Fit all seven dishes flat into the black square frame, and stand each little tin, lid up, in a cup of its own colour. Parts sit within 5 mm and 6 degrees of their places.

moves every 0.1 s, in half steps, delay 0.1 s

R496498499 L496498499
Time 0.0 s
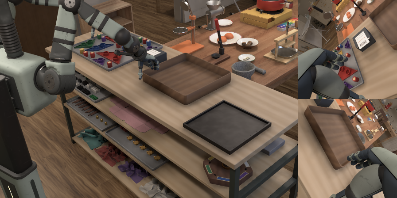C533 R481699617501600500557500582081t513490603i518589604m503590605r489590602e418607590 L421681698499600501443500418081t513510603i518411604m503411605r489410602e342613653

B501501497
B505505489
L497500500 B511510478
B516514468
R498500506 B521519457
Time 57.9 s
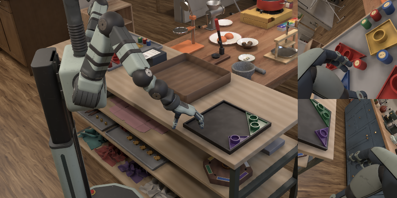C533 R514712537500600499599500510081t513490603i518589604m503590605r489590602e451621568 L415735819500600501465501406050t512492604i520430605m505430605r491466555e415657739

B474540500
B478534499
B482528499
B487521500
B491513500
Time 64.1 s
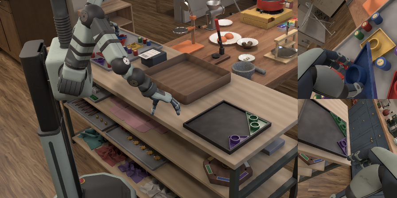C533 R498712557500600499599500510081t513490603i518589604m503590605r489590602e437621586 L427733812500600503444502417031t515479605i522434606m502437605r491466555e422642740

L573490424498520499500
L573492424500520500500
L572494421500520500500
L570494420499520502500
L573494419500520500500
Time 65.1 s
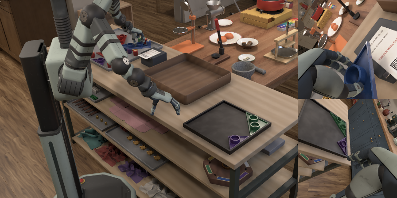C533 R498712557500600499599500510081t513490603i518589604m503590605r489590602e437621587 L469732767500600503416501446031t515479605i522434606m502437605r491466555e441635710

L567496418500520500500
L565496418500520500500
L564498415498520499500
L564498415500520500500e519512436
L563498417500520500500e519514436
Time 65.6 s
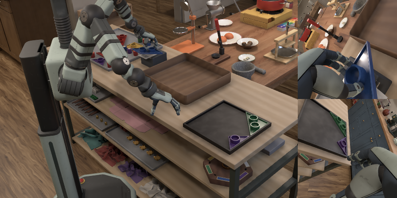C533 R498712557500600499599500510081t513490603i518589604m503590605r489590602e437621586 L488732744500600503407501463031t515479605i522434606m502437605r491466555e446636692

L562498414500520500500e511512443
L562500414500520500500e498500462
L559500415500520500500e487490485
L559498415501520498500e486488496
L560498413501520498500e495494497
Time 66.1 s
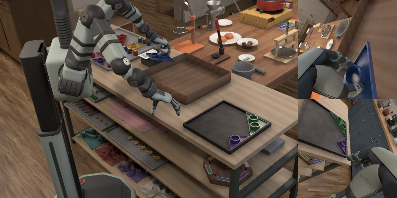C533 R498712557500600499599500510081t513490603i518589604m503590605r489590602e436621587 L503732723500600503402501479031t515479605i522434606m502437605r491466555e445635683

L558498412500520500500e502502496
L559500411500520500500e507506499
L557502412500520500500e512510503
L555502411498520499500e516516499
L554502413501520498500e520522496
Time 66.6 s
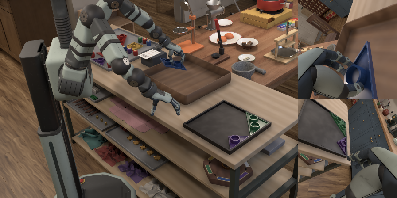C533 R498712557500600499599500510081t513490603i518589604m503590605r489590602e437621586 L521733696500600503400500500031t515479605i522434606m502437605r491466555e447637683

L553502410501520498500e522526495
L553502410500520500500e526534488
L552502412500520500500e528538491
L551504409501520498500e530542488
L549504413499518497500e530546488
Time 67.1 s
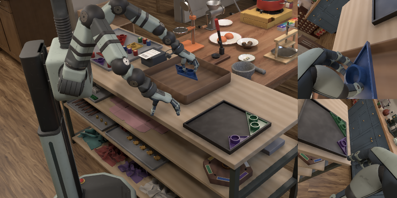C533 R498712557500600499599500510081t513490603i518589604m503590605r489590602e437621586 L535734673501600503402500518031t515479605i522434606m502437605r491466555e453645680

L543506421498516499500e529550489
L535504435500514500500e526548488
L526504448501512498500
L517502464501508498500
L508500482
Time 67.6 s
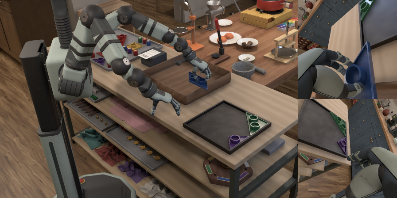C533 R498712556500600499599500510081t513490603i518589604m503590605r489590602e436621586 L545737654502600503405501531031t515479605i522434606m502437605r491466555e459656676

hold
L497498503
hold
B500499500
B504494500
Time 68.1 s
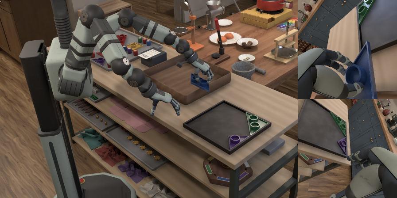C533 R498712557500600499599500510081t513490603i518589604m503590605r489590602e436621586 L546737653502600503405501531031t515479605i522434606m502437605r491466555e459656675

B511484500
B519473500
B525463500
B530456500
B533451499
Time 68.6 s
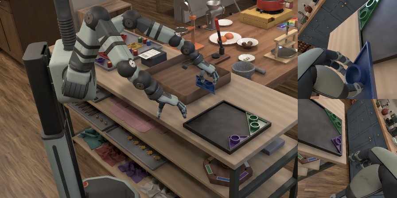C533 R509712545500600499599500510081t513490603i518589604m503590605r489590602e449621572 L556737641502600503405501531031t515479605i522434606m502437605r491466555e472657661

B534449499
B534450500
B531454500
B526461500
B520470500
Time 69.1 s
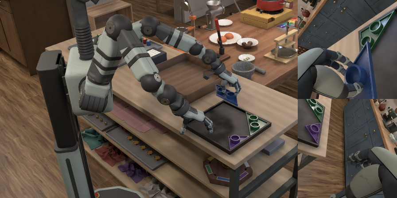C533 R529713519500600499599500510081t513490603i518589604m503590605r489590602e468621548 L577737615502600504405500532031t515479605i522434606m502437605r491466555e491656637

B514480500
hold
hold
hold
hold
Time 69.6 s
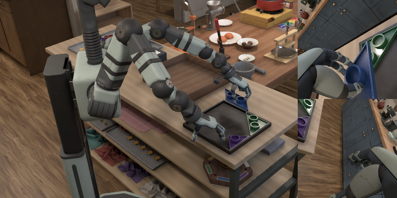C533 R534712514500600499599500510081t513490603i518589604m503590605r489590602e472620544 L582737610502600503405501532031t515479605i522434606m502437605r491466555e495656633

hold
hold
hold
hold
hold
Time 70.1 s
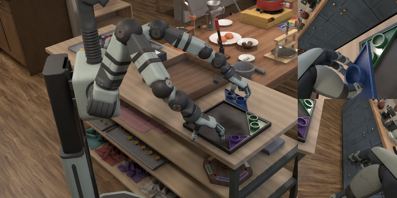C533 R534713513500600499599500510081t513490603i518589604m503590605r489590602e472621543 L582737609502600504405501532031t515479605i522434606m502437605r491466555e495656632

L496524505498498499500
L497550505496498500500
L498558504
L500544504
L497524503
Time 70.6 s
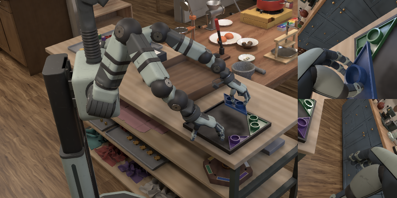C533 R534712513500600499599500510081t513490603i518589604m503590605r489590602e472621543 L582748610502600501405501531031t515479605i522434606m502437605r491466555e498663633

L495506502
hold
hold
hold
R499500502
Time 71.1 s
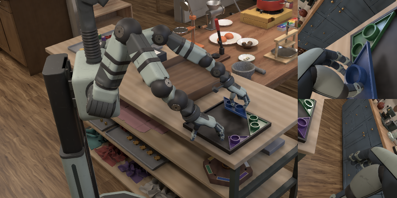C533 R534712513500600499599500510081t513490603i518589604m503590605r489590602e472621543 L582749610502600501405501531031t515479605i522434606m502437605r491466555e498663633

L498498504
hold
hold
L497496503
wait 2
L497500501
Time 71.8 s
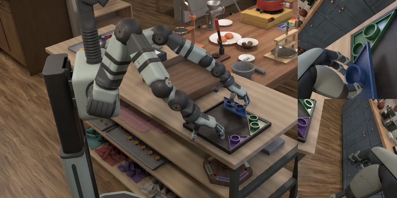C533 R534712513500600499599500510081t513490603i518589604m503590605r489590602e472621543 L582749610502600501405501531031t515479605i522434606m502437605r491466555e498663633

L498506499
L498508499
L498508499
L498508499
L497510501498500499500
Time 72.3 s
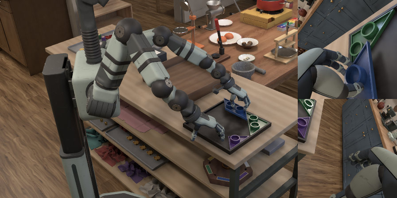C533 R534712513500600499599500510081t513490603i518589604m503590605r489590602e472621543 L582751610502600501405501531031t515479605i522434606m502437605r491466555e499665633

L497510501
L497508503
L497508501
L497510503
L498508504
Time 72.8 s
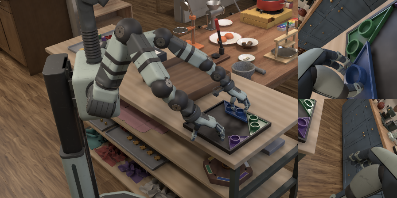C533 R534712513500600499599500510081t513490603i518589604m503590605r489590602e472621543 L582755610502600501405502531031t515479605i522434606m502437605r491466555e500668633

L501506507
L502504505
L500502504
hold
L498500504
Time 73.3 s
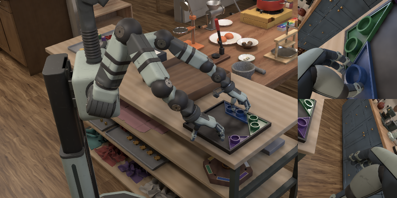C533 R534712513500600499599500510081t513490603i518589604m503590605r489590602e472621543 L583756610502600501405502531031t516479605i522434606m502437605r491466555e500669634

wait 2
Lt501481494i498510499m501508498
L498498504t500493499i499504500m500503500
L498496504t500501500i500499500m500499500
hold
L497494501i500499500m500499500
L497490501t499500500i500499500m500499500
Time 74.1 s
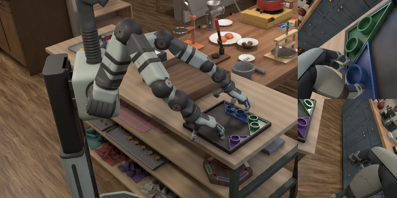C533 R534713513500600499599500510081t513490603i518589604m503590605r489590602e473621543 L583756611502600501405502531035t516482605i522432606m501436605r491466555e500669634

L497480501t499502500i500497500m500497500
L496470505t499508500i499494500m501493500
L486464525500494500500t498511499i498494499m502492500
L475466550500484500500t498508500i498498499m503495500
L463470575500476500500i499501500m502499500
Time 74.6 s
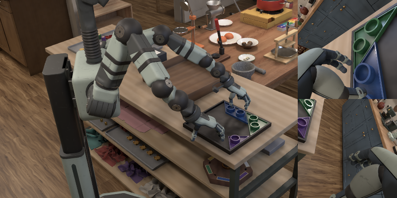C533 R534713513500600499599500510081t513490603i518589604m503590605r489590602e472621543 L580748618502600501403502523051t514491605i520426605m504428605r491466555e498661635

L455478592500472500500t499501500i500503500m502501500
L453480597500470500500t499500500i500503500
L452480599500468500500
L448480597499468502500m500501500
L447480596499468502500
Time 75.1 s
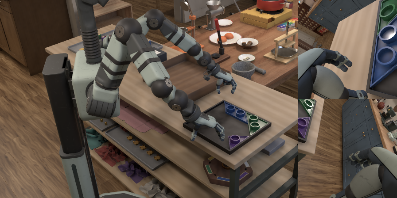C533 R534712513500600499599500510081t513490603i518589604m503590605r489590602e473621543 L567742645502600501400502494050t513492605i520430605m505429605r491466555e491646644

L446480594500468500500
L444480593500468500500
L441486594501468503500
L440492591501468503500
L438494590500468500500
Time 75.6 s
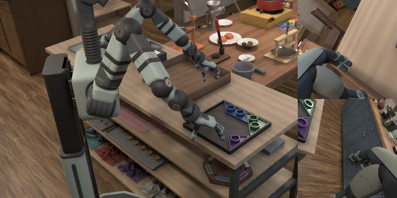C533 R534712514500600499599500510081t513490603i518589604m503590605r489590602e473621543 L553739668501600502406501466049t513492605i520430605m505430605r491466555e483637653

L436496590500466500500
L434496591500466500500
L434494586500466500500
L430494584500466500500
L426496585499466502500
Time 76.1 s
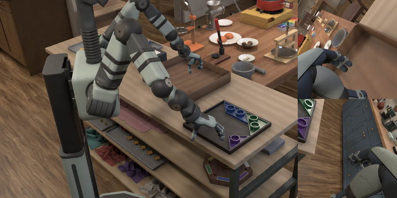C533 R534712514500600499599500510081t513490603i518589604m503590605r489590602e473621543 L534737694501600501423502436049t513492605i520430605m505430605r491466555e476632662

L426496583499466502500
L425496582500466500500
L422494578502466501500
L421494576502466501500
L419494575500464500500
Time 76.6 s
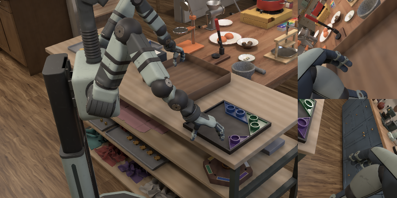C533 R534712514500600499599500510081t513490603i518589604m503590605r489590602e473621543 L513736717500600501448501414049t513492605i520430605m505430605r491466555e469630671

L418494572500466500500
L414496571499466502500
L413496570500466500500
L414494566500466500500
L411496564500466500500
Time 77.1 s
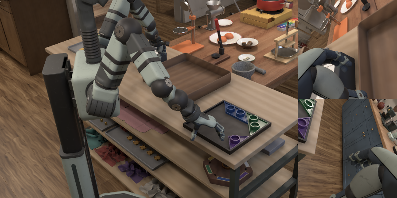C533 R534712514500600499599500510081t513490603i518589604m503590605r489590602e473621543 L490735736500600501478501402049t513492605i520430605m505430605r491466555e460629680

L412496563500466500500
L408498561500466500500e492508518
L404500559499466502500e500510513
L405500557501466503500e506512516
L402500554502466501500e504514520
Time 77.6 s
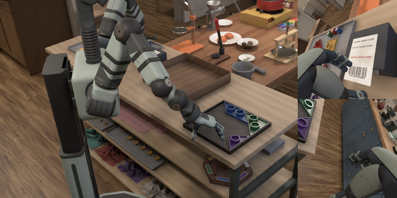C533 R534712514500600499599500510081t513490603i518589604m503590605r489590602e473621543 L465735753499600500511500401049t513492605i520430605m505430605r491466555e457631686

L403500552500466500500e490516526
L403506548500466500500e492522532
L401514547500468500500e499530535
L402522545500468500500e491534542
L403526543500468500500
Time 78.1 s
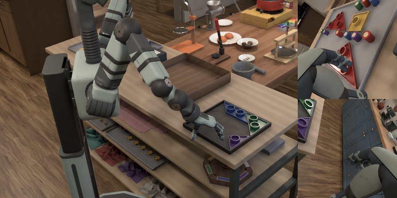C533 R534712514500600499599500510081t513490603i518589604m503590605r489590602e473621543 L439739766500600500541500409049t513492605i520430605m505430605r491466555e454638695

L400526540502468501500
L398526539502468501500
L399524537500468500500e474546543
L401524533501470498500e479550541
L410522529502474501500
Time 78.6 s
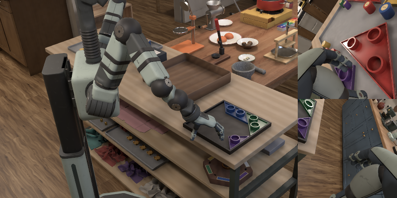C533 R534712514500600499599500510081t513490603i518589604m503590605r489590602e473621543 L414745776500600500563499423049t513492605i520430605m505430605r491466555e446649707

L424518522502478501500
L440510516500482500500
L456504510500488500500
L476502504
L494500499500498500500
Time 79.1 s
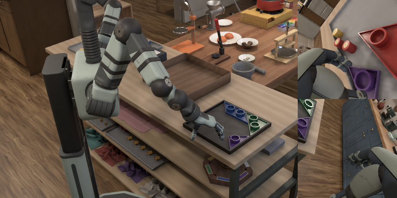C533 R534712514500600499599500510081t513490603i518589604m503590605r489590602e473621543 L400749781500600500574500432049t513492605i520430605m505430605r491466555e440656713

hold
hold
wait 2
L497498497
L498498495
hold
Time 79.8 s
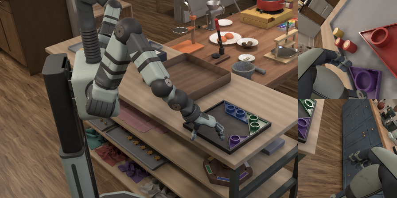C533 R534712514500600499599500510081t513490603i518589604m503590605r489590602e473621543 L400749781500600499574500433049t513492605i520430605m505430605r491466555e440656713

hold
hold
L500512500502500501500
L501526503
L499532502
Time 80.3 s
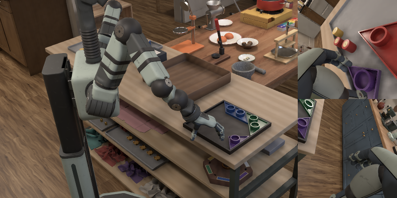C533 R534712514500600499599500510081t513490603i518589604m503590605r489590602e473621543 L401752781500600500574500433049t513492605i520430605m505430605r491466555e440658713

L498528499
L499516497
hold
hold
hold
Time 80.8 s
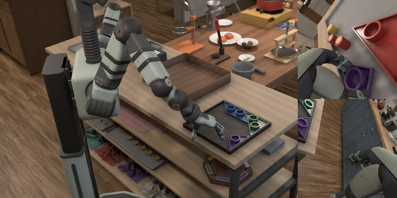C533 R534712514500600499599500510081t513490603i518589604m503590605r489590602e473621543 L400756781500600500574501433049t513492605i520430605m505430605r491466555e440661715

Lt500499500i500502500m500502500
Lt500496500i500505500m500505500
Lm500505500
Lt500496500i500505500m500505500
Lt500496500i500505500m500505500
Lt500496500i500505500m500505500
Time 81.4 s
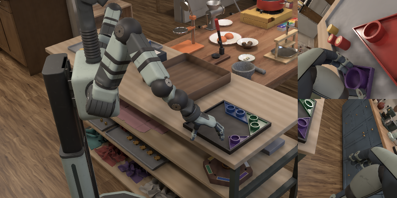C533 R534712514500600499599500510081t513490603i518589604m503590605r489590602e473621543 L401756781500600500574500433038t513487605i520436605m505436605r491466555e440661715

Lt500496500i500505500m500505500
Lt500501500i500505500m500501500
Lt500495499i499502499m500502499
Lt500488498i499504499m500505498r500500498
Lt501481496i499506498m500508497
Lt501482496i499507498r500500497
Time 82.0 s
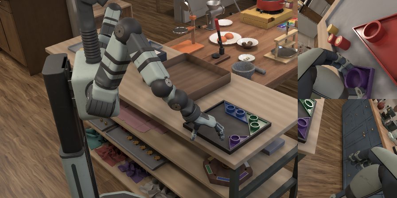C533 R534712514500600499599500510081t513490603i518589604m503590605r489590602e473621543 L401756781500600500574500433033t513485604i520439605m505439605r491466553e440661715

L499496497t501482496i499509498m500509497
L499486497r500500498
L496472498r500500498
L496456498r500500498
L502444496502502501500
L524448491500508500500r500500498
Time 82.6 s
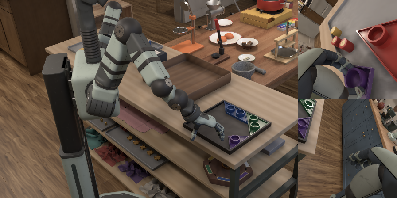C533 R534712514500600499599500510081t513490603i518589604m503590605r489590602e473621543 L401749781500600501574501432033t513485604i520440605m505439605r492466551e441655712

L547456484500516500500
L574466475500524500500
L592472468500530500500r500499498
L600472465500534500500
L599472462500536500500
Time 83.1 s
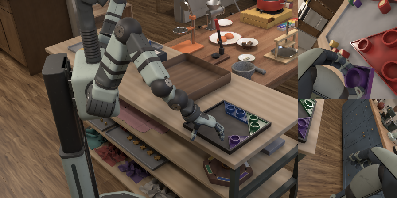C533 R534712514500600499599500510081t513490603i518589604m503590605r489590602e473621543 L422738774499600501555501417033t513485604i520440605m505439605r491465548e451644702

L595472460500534500500
L594470458499534497500
L595474456499536497500
L594482455500536500500
L593490452500536500500
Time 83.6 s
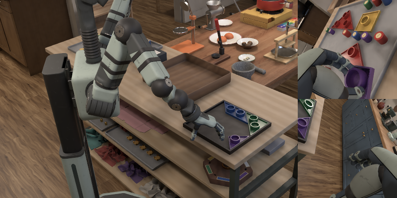C533 R534712514500600499599500510081t513490603i518589604m503590605r489590602e473621543 L446732764500600501528501404033t513485604i520440605m505439605r492465547e460635689

L592494450500536500500
L588496448500536500500
L586498447498536499500
L584498446498536499500
L583498444501536498500
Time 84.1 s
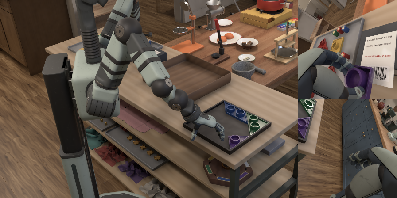C533 R534712514500600499599500510081t513490603i518589604m503590605r489590602e473621543 L473732749499600501491501400033t513485604i520440605m505439605r492465547e467631678

L582498441501536498500
L581496440500534500500
L577498439498534499500
L576498436498536499500
L574500435500538500500
